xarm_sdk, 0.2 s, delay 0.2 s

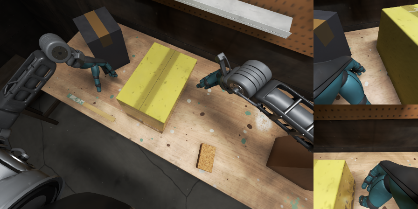R 546 0 187, -19 53 -83, 89 -26 -37, 18, tips 16 31 124, 21 63 125, 4 65 125, -12 67 122. L 391 373 138, -30 -43 -85, -93 -7 36, 96, tips 15 12 123, 21 -106 124, 4 -106 125, -13 -107 122. Base. Head 28 69. Camera 209 26 689, 32 17 -93, 47 -88 0
right.set_servo_cartesian([545.5, 0.4, 187.1, -155.9, -25.3, 63.1])
right.set_gripper_position(159)
right.move_thumb(15.6, 31.0, 123.7)
right.move_index(21.0, 62.6, 124.7)
right.move_middle(4.1, 65.2, 125.0)
right.move_ring(-12.4, 66.8, 121.8)
left.set_servo_cartesian([391.4, 373.4, 137.5, 157.0, -22.5, -76.3])
left.set_gripper_position(850)
left.move_thumb(15.0, 12.0, 123.1)
left.move_index(21.1, -105.6, 124.2)
left.move_middle(4.0, -106.2, 125.3)
left.move_ring(-12.6, -106.9, 121.5)
base.move(0.0, 0.0, 0.0)
head.move(28.0, 68.8)

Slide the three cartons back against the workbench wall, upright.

right.set_servo_cartesian([540.0, -9.9, 96.0, -146.7, -29.8, 50.9])
right.set_gripper_position(213)
right.move_thumb(15.1, 26.4, 124.6)
right.move_index(21.0, 65.8, 125.7)
right.move_middle(4.1, 66.3, 125.5)
right.move_ring(-12.5, 66.7, 121.8)
left.set_servo_cartesian([411.4, 327.6, 86.9, 147.6, -28.9, -69.5])
base.move(0.0, -0.1, 0.0)
